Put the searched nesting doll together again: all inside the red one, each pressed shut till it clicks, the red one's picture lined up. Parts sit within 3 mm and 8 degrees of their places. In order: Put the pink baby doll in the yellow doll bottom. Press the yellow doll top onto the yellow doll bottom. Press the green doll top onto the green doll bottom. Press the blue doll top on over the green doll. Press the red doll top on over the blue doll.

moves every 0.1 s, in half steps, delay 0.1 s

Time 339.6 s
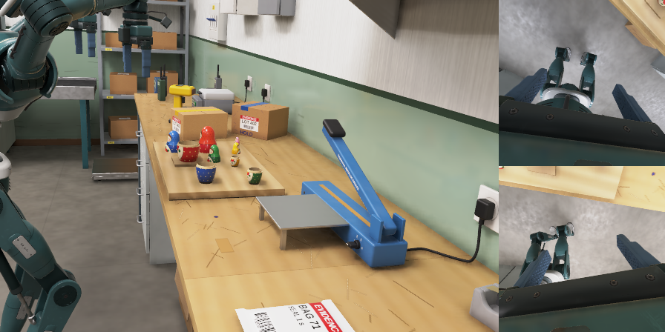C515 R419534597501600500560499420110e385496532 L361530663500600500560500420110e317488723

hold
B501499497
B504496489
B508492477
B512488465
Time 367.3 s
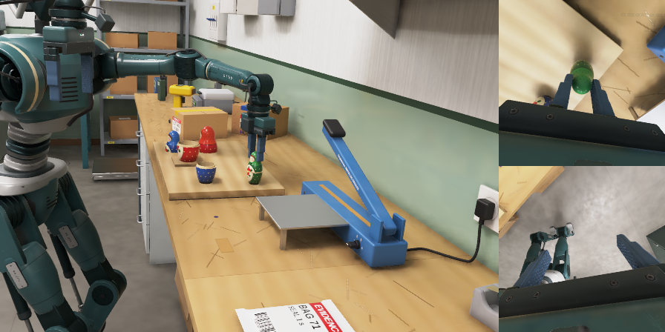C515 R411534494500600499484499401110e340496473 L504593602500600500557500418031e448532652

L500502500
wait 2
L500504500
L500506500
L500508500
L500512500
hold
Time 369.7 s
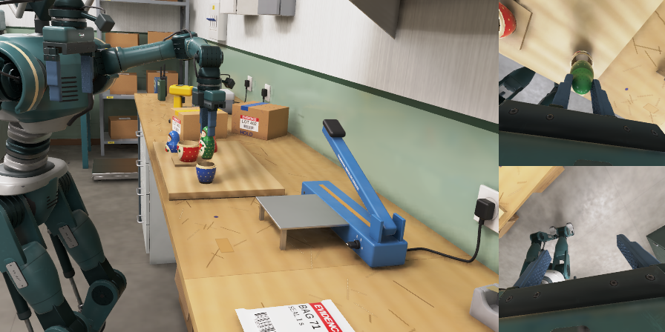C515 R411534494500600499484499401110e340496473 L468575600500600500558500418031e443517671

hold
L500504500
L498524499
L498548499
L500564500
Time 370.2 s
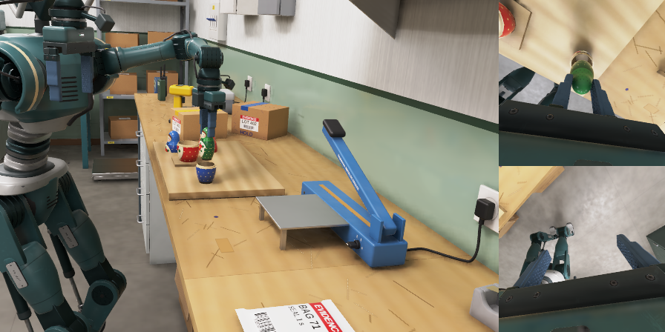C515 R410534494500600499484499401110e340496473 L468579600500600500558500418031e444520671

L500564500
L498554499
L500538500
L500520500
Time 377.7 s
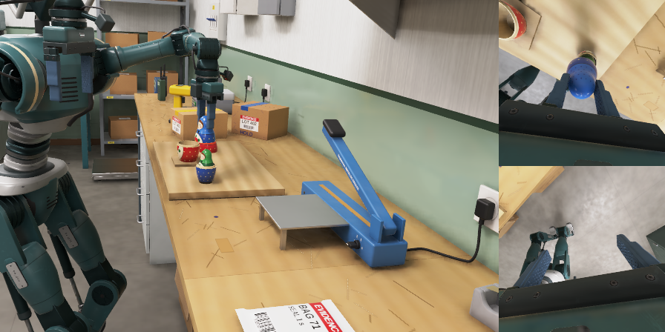C515 R411534494500600499484499401110e340496473 L467571601500600500557500418041e442516671

L504504497
hold
hold
L500520500
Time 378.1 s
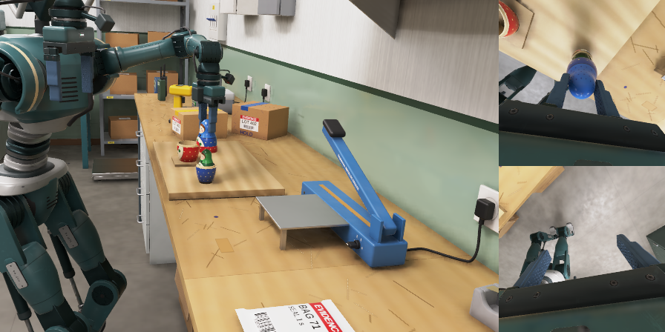C515 R411534494500600499484499401110e340496473 L468572600501600500557500418041e442516671

L502540501
L502554501
L500554500
L498544499
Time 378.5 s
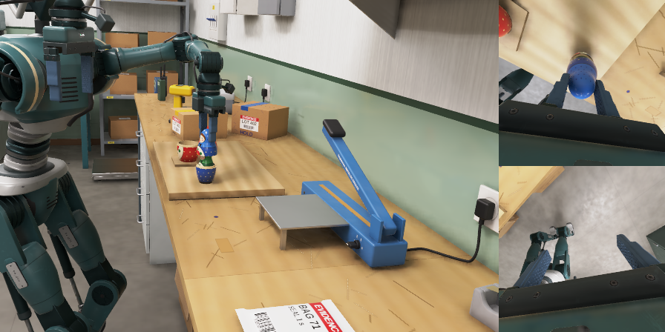C515 R411534494500600499484499401110e340496473 L468582600500600500557500418041e444521671

L500532500
L500520500
L500514500
L500510500501500498500
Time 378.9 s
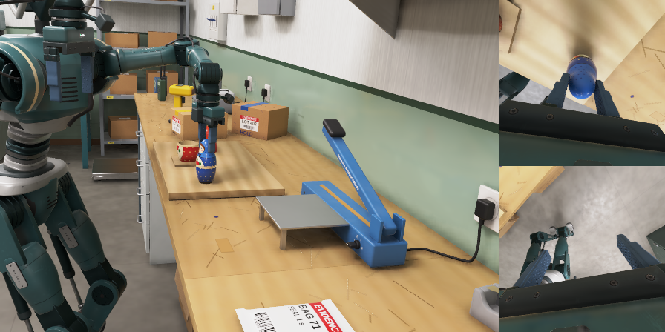C515 R411534494500600499484499401110e340496473 L468587600501600500557500418041e444523671

L500508500
L500506500
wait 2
L500504500
L500506500
L500510500
L500512500
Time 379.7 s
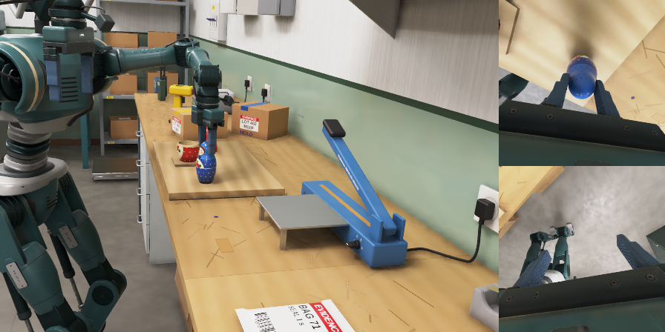C515 R410534494500600499484499401110e340496473 L468588600501600500557499418041e444524671

hold
hold
L498490510
L492468521e490478522
L485448541e480466542
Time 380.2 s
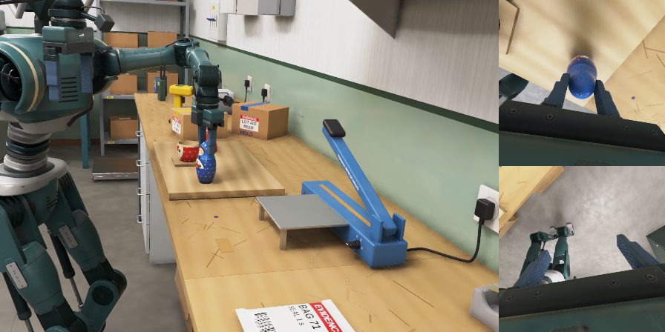C515 R411534494500600499484499401110e340496473 L467587601501600500557500418041e443522673

L475442561
L469446578
L465452588
L463458593
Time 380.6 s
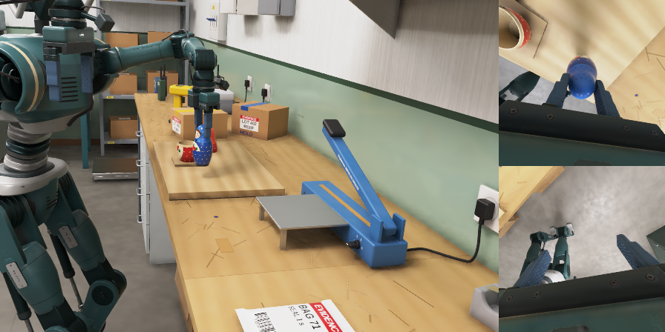C515 R411534494500600499484499401110e340496473 L462576615502600500557499418041e436517688

L463462593
L463466591
L464470589
L469478580
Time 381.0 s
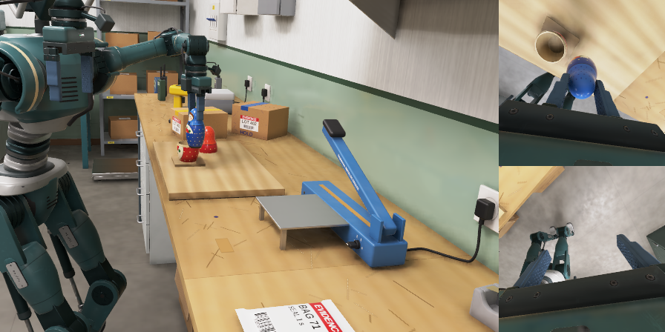C515 R411534494500600499484499401110e340496473 L454568634502600500557499418041e423519706

L475488568
L481500549
L487508532
L495508515
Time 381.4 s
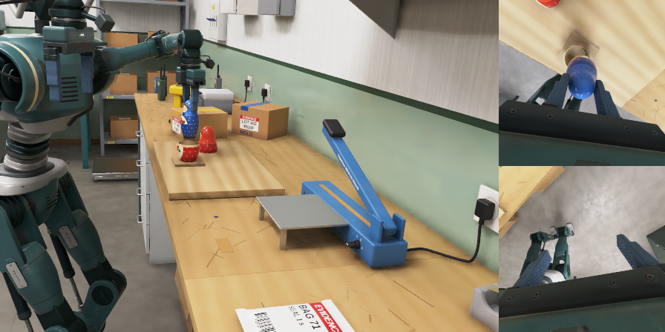C515 R411534494500600499484499401110e340496473 L449567647501600500557499418041e414522714

L499504506
hold
hold
L498518499e497498501
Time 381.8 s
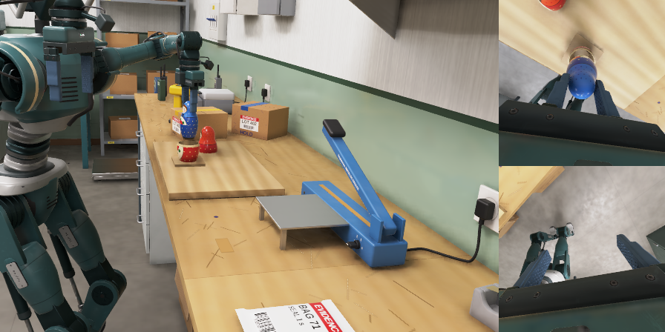C515 R411534494500600499484499401110e340496473 L449568648501600500557500418041e413523714

L499538497
L501554498
L502562501
L499560502
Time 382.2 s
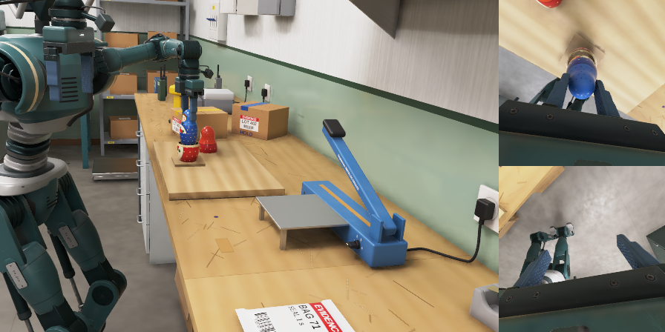C515 R411534494500600499484499401110e340496473 L449578648501600500557500418041e413525715

L500550500
L500538500
L500528500
L500514500
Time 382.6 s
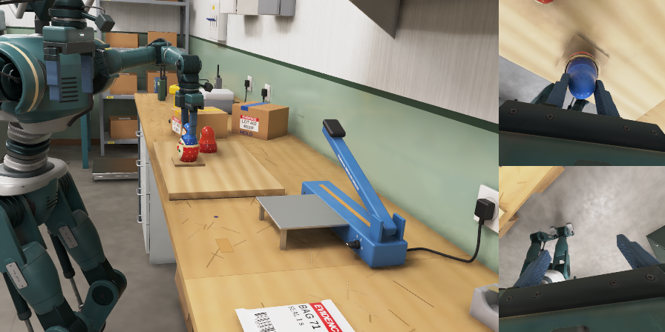C515 R411534494500600499484499401110e340496473 L449587648501600500557499418041e414528715

hold
hold
hold
L500502500500500500514
hold
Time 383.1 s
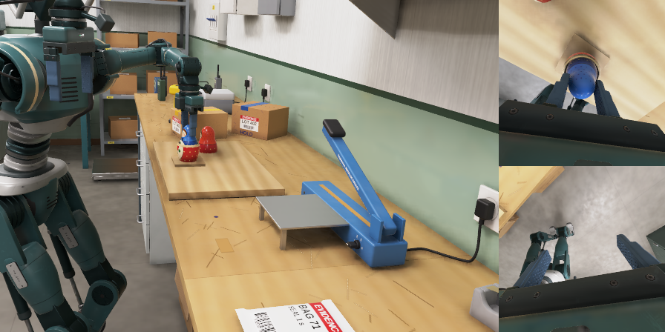C515 R411534494500600499484499401110e340496473 L449587648501600500557499418042e414528715

hold
hold
L500486500500500500520
L500464500
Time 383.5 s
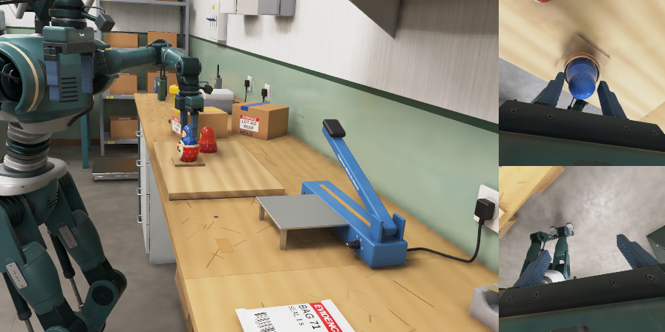C515 R411534494500600499484499401110e340496473 L449588648501600500557499418059e414528715

L500448504
L504448511
L509462528e482492509
L516488550e468502520
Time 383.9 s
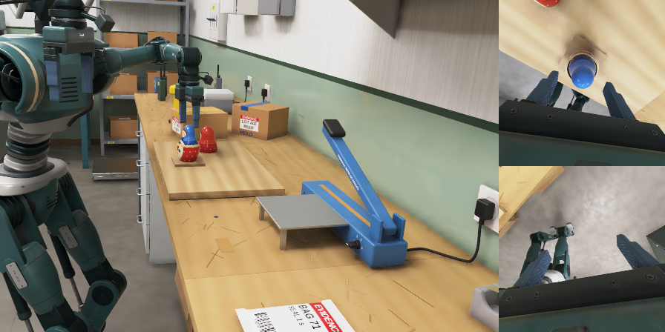C515 R411534494500600499484499401110e340496473 L450577650501600500557499418075e411526716

L521510572e459516525
L527520588e454524527
L529522598499500502500e452526526
L528524600e457522520
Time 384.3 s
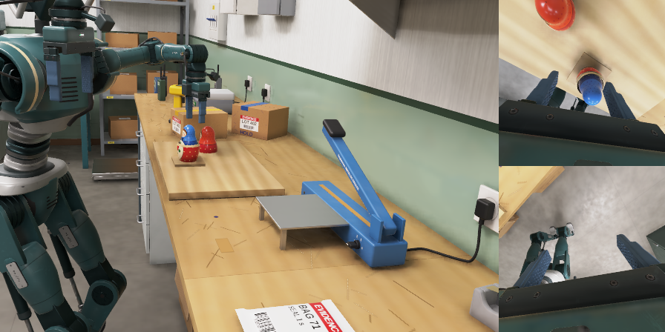C515 R411534494500600499484499401110e340496473 L455579666501600500557499418075e402530722

L526522590
L523520577
L519516562
L514510546
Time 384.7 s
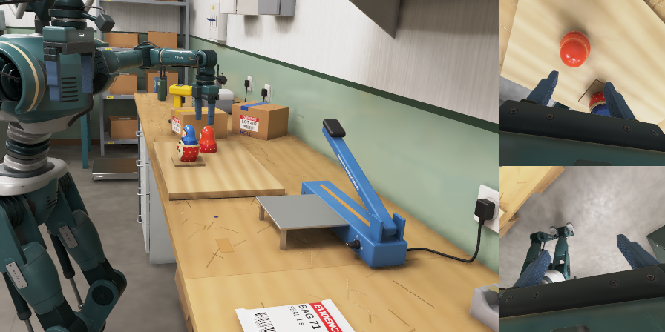C515 R411534494500600499484499401110e340496473 L460584684500600499557499418075e395533725

L509506528
L505502513
hold
L500500500
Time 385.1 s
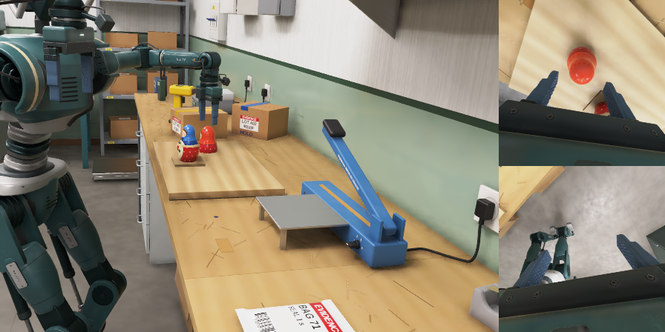C515 R411534494500600499484499401110e340496473 L462585689500600499557499418075e395534725

hold
hold
L500518500
L501538498500500500492
L500550500
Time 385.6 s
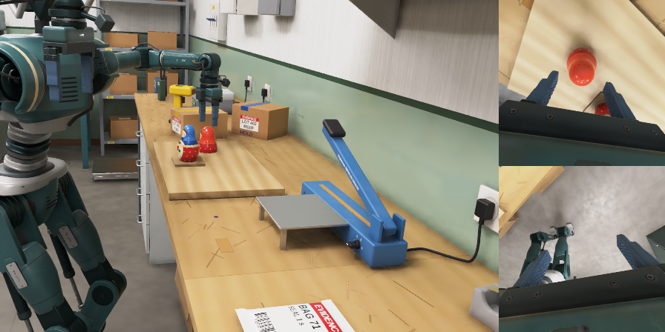C515 R411534494500600499484499401110e340496473 L462587689501600500557499418075e395534725

L500550500
L500542500
L500530500
L500516500
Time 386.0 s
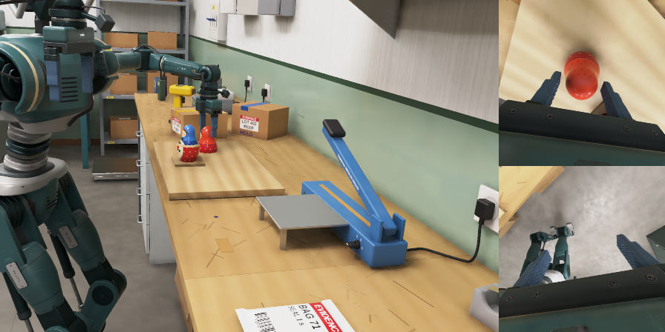C515 R411534494500600499484499401110e340496473 L462598689500600499557499418067e395535725

hold
hold
L500498500500500500473
hold
hold
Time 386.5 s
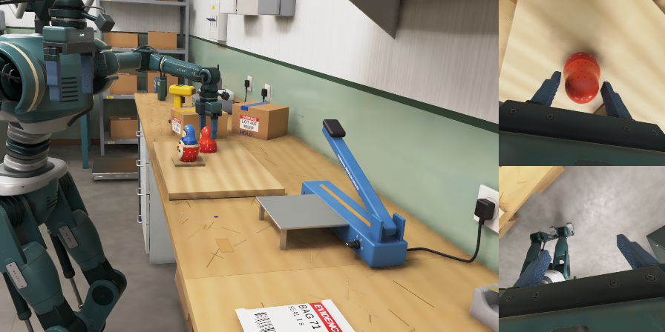C515 R411534494500600499484499401110e340496473 L462598689500600500557499418061e395535725

hold
hold
hold
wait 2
L499476497500496500500
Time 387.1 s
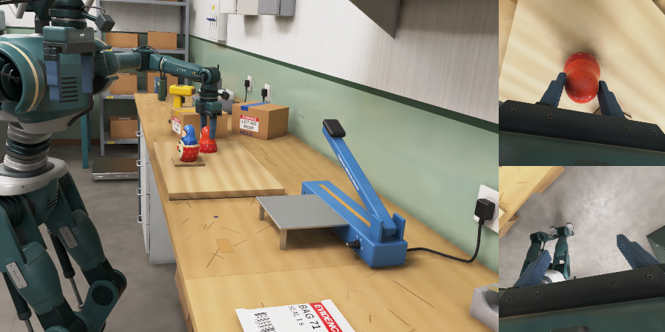C515 R411534494500600499484499401110e340496473 L462598689500600499557499418052e395535725

L498450495500492500500
L496426485500488500500
L491412472500486500500
L486408454500484500500
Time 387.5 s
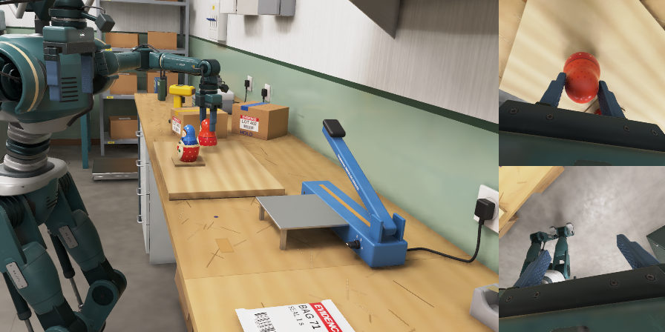C515 R411534494500600499484499401110e340496473 L461587687501600499563499422052e395534725

L483414439499482502500e523472489
L478428425501482503500
L474440415502482501500
L471452407500482500500
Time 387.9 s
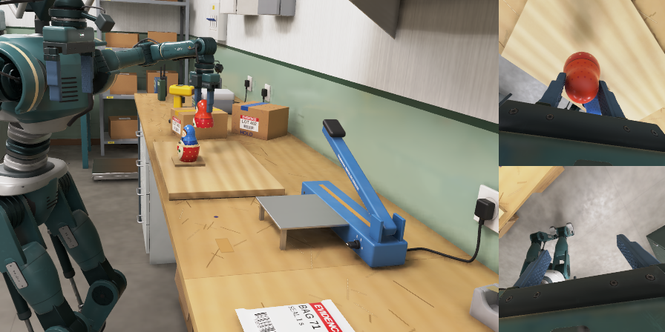C515 R411534494500600499484499401110e340496473 L457569673500600500572500431052e402528722

L471460407497482501500
L474472415497484501500
L480482426499484502500
L484496446500486500500
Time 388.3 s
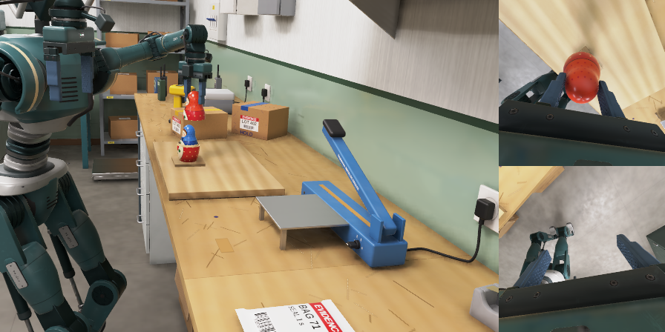C515 R411534494500600499484499401110e340496473 L451562655501600500580500441052e411522716

L489508466498490499500
L494510484
hold
hold
